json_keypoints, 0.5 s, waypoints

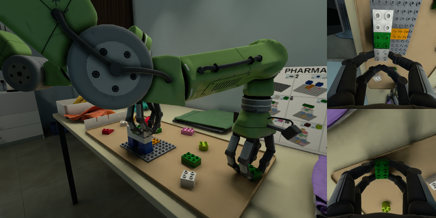R 506 -325 786, 0 0 -100, -96 28 0, 25, tips 19 -19 146, 18 21 146, -18 21 146, -18 -20 146. L 382 -73 854, 1 -14 -99, 100 6 0, 24, tips 18 20 145, 18 -21 146, -18 -4 146, -18 5 146. Base. Camera 118 -455 1031, 63 74 -24, 75 -66 -3
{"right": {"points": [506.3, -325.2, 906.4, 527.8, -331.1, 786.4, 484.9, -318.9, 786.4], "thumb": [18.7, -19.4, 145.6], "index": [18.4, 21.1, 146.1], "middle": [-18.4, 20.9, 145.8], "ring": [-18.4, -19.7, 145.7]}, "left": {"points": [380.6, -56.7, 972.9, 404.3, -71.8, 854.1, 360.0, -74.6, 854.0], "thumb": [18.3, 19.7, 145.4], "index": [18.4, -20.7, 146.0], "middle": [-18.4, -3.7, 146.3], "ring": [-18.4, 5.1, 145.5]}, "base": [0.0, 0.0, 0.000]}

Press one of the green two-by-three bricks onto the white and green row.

{"right": {"points": [505.3, -324.9, 906.0, 520.5, -329.0, 786.1, 491.1, -320.6, 786.0], "thumb": [18.7, 13.5, 127.6], "index": [18.4, -25.2, 116.9], "middle": [-18.4, -24.8, 116.4], "ring": [-18.4, 25.8, 115.9]}, "left": {"points": [379.5, -57.2, 961.1, 395.8, -72.7, 842.2, 365.8, -74.4, 842.2], "thumb": [18.4, -13.0, 127.9], "index": [18.4, 26.7, 115.6], "middle": [-18.4, 40.0, 107.6], "ring": [-18.4, -36.3, 109.8]}, "base": [0.1, -0.3, 0.000]}
